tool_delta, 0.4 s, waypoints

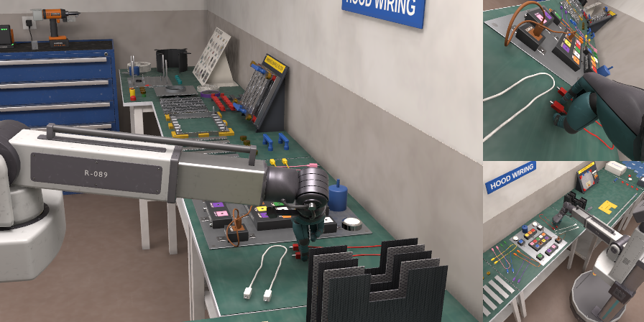R 143 659 1267, 9 100 0, -3 0 100, 9, tips 15 28 122, 16 67 123, 6 36 87, -9 31 78, -18 32 70. Base. Camera 678, 0 33 95, 100 0 0

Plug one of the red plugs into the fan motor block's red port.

R500501507500500500500t500500500i500500500m500500500r500500499l500500500
